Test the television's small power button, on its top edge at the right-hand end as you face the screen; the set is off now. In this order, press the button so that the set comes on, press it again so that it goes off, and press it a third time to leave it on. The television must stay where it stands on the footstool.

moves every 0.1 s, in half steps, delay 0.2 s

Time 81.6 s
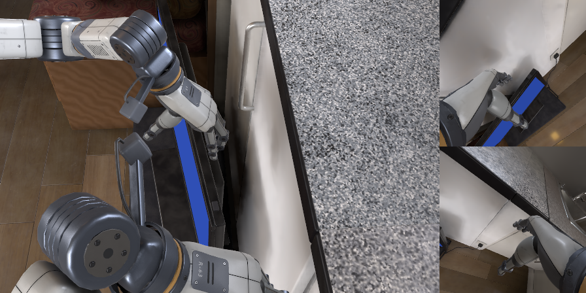C553 R506625292500600499600500499096t515488623i521606624m504606625r487607622l472604602e447602238 L490655367476597503404476512096t515512623i521395624m504394625r488393622l472399604e434634409

hold
hold
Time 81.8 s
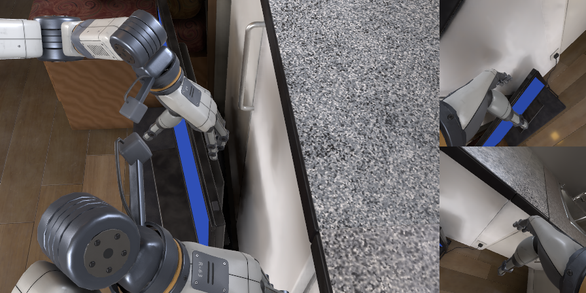C553 R506625292500600499600500499096t515488623i521606624m504606625r487607622l472604602e447602238 L490655367476597503404476512096t515512623i521395624m504394625r488393622l472399604e434634409

hold
hold
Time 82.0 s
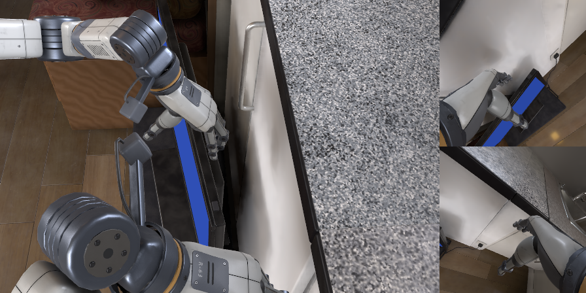C553 R506625292500600499600500499096t515488623i521606624m504606625r487607622l472604602e447602238 L490655367476597503404476512096t515512623i521395624m504394625r488393622l472399604e434634409

done
